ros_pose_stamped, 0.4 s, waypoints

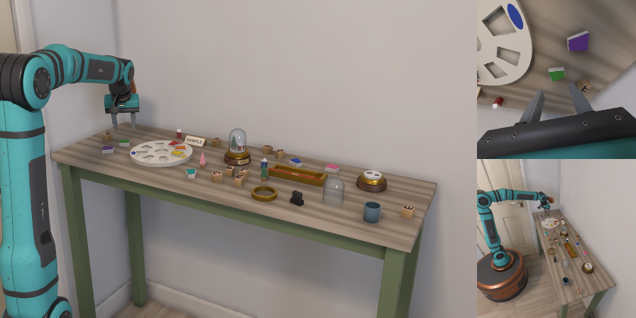R 730 159 74, 31 17 -94, -50 86 -1, 49. Camera -723 -836 662, 86 34 -38, 37 -93 1
pose: {position: {x: 0.7298, y: 0.1591, z: 0.0737}, orientation: {x: -0.257, y: 0.950, z: 0.044, w: 0.174}}
gripper: {position: 0.0491}

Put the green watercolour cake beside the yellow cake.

pose: {position: {x: 0.7320, y: 0.1658, z: 0.0229}, orientation: {x: -0.263, y: 0.946, z: 0.048, w: 0.182}}
